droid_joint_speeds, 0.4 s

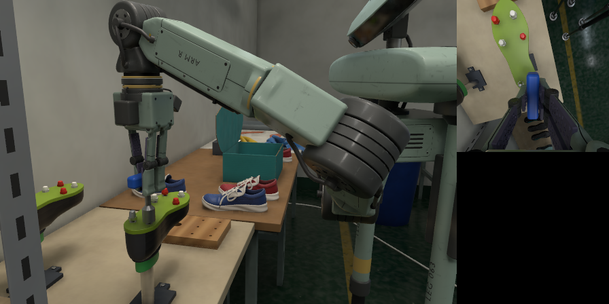R joints -69 114 60 97 59 113 87, 633 98 250, 0 0 -100, -79 62 0, 16. Torso joints 576. Camera 568 680 420, -12 -97 -21, -99 12 0

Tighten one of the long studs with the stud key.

[-0.10, 0.18, 0.12, -0.01, -0.13, -0.16, -1.70, 1.00, -0.001]
